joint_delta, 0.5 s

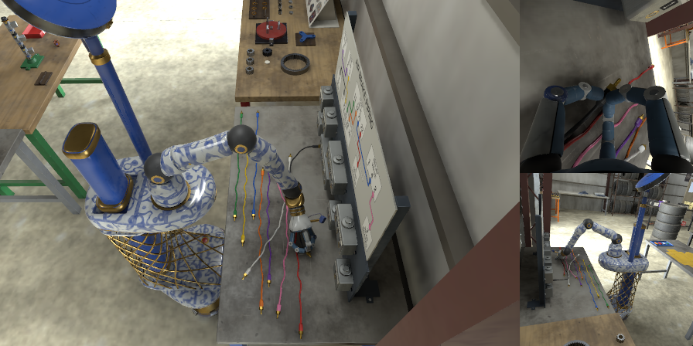R joints -3 59 -3 95 96 -48 25, 602 -191 30, 24 -77 -60, -73 -55 41, 7, tips 0 -13 133, 7 4 127, -10 10 133. Torso joints 571. Base. Camera 475 -745 1305, -4 59 -81, 100 3 -3

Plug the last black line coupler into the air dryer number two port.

R480379487638404544527493t500506497i501500501m506493495 B500500500
